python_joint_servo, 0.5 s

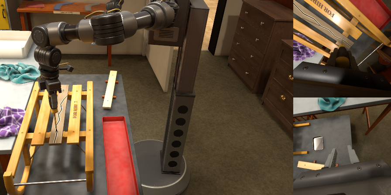R joints 81 65 -122 122 -18 -38 -77, 478 -341 995, 55 17 -82, 30 -95 1, 34. L joints 99 61 -114 85 -75 6 145, 501 527 1078, 0 1 -100, -52 86 1, 29. Torso joints 914. Base. Camera 179 1481 1744, -5 -84 -54, -100 0 8
right.servo_j([1.417, 1.128, -2.138, 2.124, -0.322, -0.667, -1.335])
right.gripper.move(0.034)
left.servo_j([1.733, 1.059, -1.991, 1.482, -1.303, 0.099, 2.534])
left.gripper.move(0.029)
torso.move(0.914)
base.move(0.000, 0.000, 0.000)

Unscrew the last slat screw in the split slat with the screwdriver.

right.servo_j([1.417, 1.129, -2.138, 2.125, -0.321, -0.667, -1.336])
left.servo_j([1.754, 1.064, -1.997, 1.492, -1.314, 0.105, 2.399])
left.gripper.move(0.000)
